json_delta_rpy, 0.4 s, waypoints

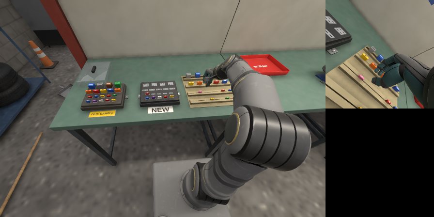R 497 -119 85, 9 -1 -100, 100 -1 9, 14, tips 12 26 104, 19 52 106, 5 53 105. Base. Camera 15 152 505, 62 -5 -78, -8 -100 0

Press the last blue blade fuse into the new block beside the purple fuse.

{"arm": {"position": {"x": 4.7, "y": -133.4, "z": -11.0}, "rotation": {"roll": 0.0, "pitch": -0.6, "yaw": 0.5}, "thumb": {"thumb_x": 0.2, "thumb_y": 0.1, "thumb_z": 0.0}, "index": {"index_x": 0.0, "index_y": 0.8, "index_z": -0.8}, "middle": {"middle_x": 0.0, "middle_y": 0.8, "middle_z": -0.2}}, "base": {"forward": 0.1, "left": 0.0, "turn_left": 0.0}}
